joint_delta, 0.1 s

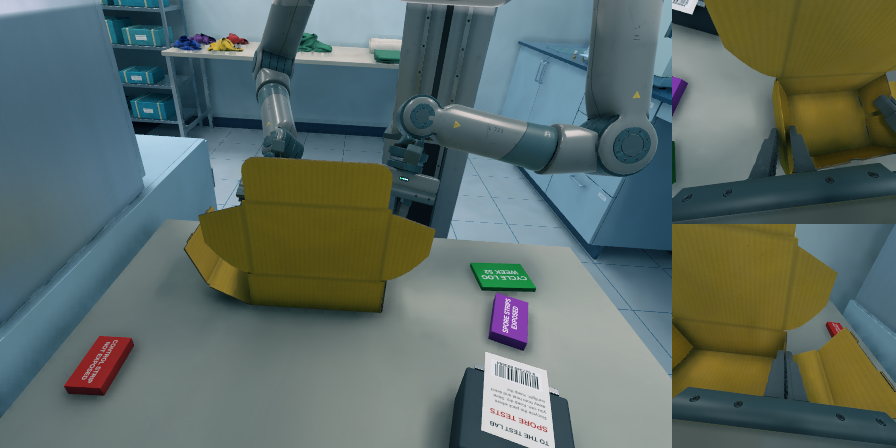R joints -18 28 -25 106 -30 -22 53, 489 -230 61, 87 19 -46, 21 -98 1, 2. L joints 19 16 -75 111 2 -89 95, 396 -28 57, 39 -9 -92, 26 -94 21, 20. Torso joints 945. Base. Camera 954 46 488, -80 -23 -55, -30 95 4

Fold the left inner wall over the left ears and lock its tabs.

R500499500492499508501498 L513445469445462395483490 T499 B500500500
